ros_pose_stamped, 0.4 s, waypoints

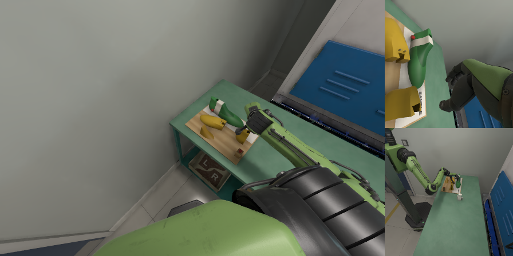R 430 -442 152, 5 -53 -84, 97 -18 17, 50, tips 15 14 125, 24 79 125, 6 79 125, -10 40 66. Base. Camera 117 -23 693, 53 -18 -83, -31 -95 0
pose: {position: {x: 0.4300, y: -0.4417, z: 0.1523}, orientation: {x: 0.753, y: 0.596, z: -0.152, w: 0.234}}
gripper: {position: 0.0498}
thumb: {thumb_x: 0.0149, thumb_y: 0.0144, thumb_z: 0.1245}
index: {index_x: 0.0240, index_y: 0.0791, index_z: 0.1253}
middle: {middle_x: 0.0058, middle_y: 0.0791, middle_z: 0.1249}
ring: {ring_x: -0.0098, ring_y: 0.0403, ring_z: 0.0657}
base: {forward: 0.0000, left: 0.0000, turn_left: 0.000}

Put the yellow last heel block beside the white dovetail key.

pose: {position: {x: 0.4114, y: -0.4224, z: 0.1453}, orientation: {x: 0.884, y: 0.435, z: -0.125, w: 0.115}}
gripper: {position: 0.0496}
thumb: {thumb_x: 0.0148, thumb_y: 0.0145, thumb_z: 0.1245}
index: {index_x: 0.0239, index_y: 0.0800, index_z: 0.1252}
ring: {ring_x: -0.0099, ring_y: 0.0406, ring_z: 0.0650}
